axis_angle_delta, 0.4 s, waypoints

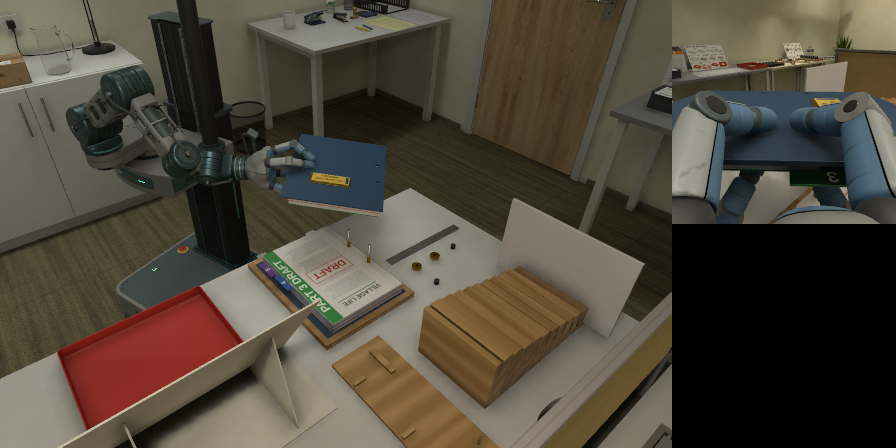R 61 667 988, -49 87 4, 60 37 -71, 33, tips 0 -22 153, 21 0 153, 0 30 154, -30 0 155. Base. Camera 903 1325 1597, -66 -46 -59, -56 83 -1

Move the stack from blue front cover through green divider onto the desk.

position: 0.0 -0.1 0.3; rotation: 0.83 0.42 0.36 1.8; gripper: 1.8; thumb: 0.1 1.7 -1.1; index: -4.0 0.1 -4.0; middle: 0.7 -3.8 -2.1; ring: 3.4 0.1 -1.8
base: -1.9 0.0 -0.9
